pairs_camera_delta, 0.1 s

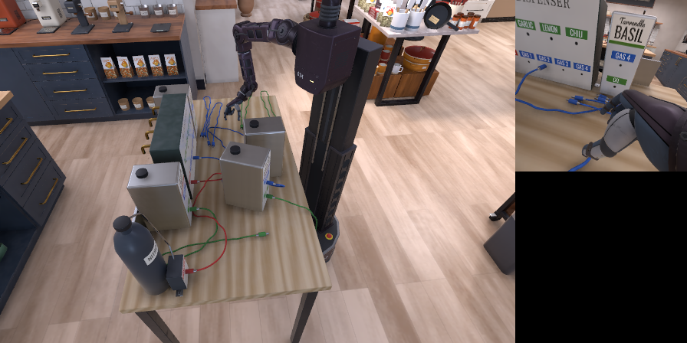R -138 -287 1518, -2 97 24, -100 -2 -2, 38, tips 12 5 105, 13 74 105, 5 37 63, -8 33 56, -18 32 50. Base. Camera 1830, 0 -70 -71

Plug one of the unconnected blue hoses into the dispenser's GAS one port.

grip=-13 thumb thumb_x=+0 thumb_y=+11 thumb_z=+0 index index_x=+0 index_y=-12 index_z=+0 middle middle_x=+0 middle_y=+0 middle_z=+0 ring ring_x=+0 ring_y=+1 ring_z=-1 little little_x=+0 little_y=+0 little_z=+0 | base forward=+0 left=+0 turn_left=+0.0
